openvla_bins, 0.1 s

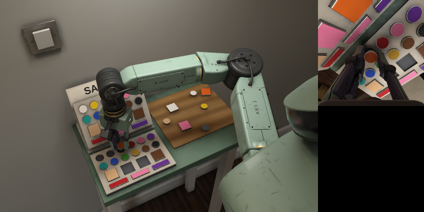R -122 116 985, 2 70 72, 95 21 -23, 24. Base. Camera 833, -1 -70 -72

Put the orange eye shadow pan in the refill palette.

128 128 128 128 128 128 39 128 128 128
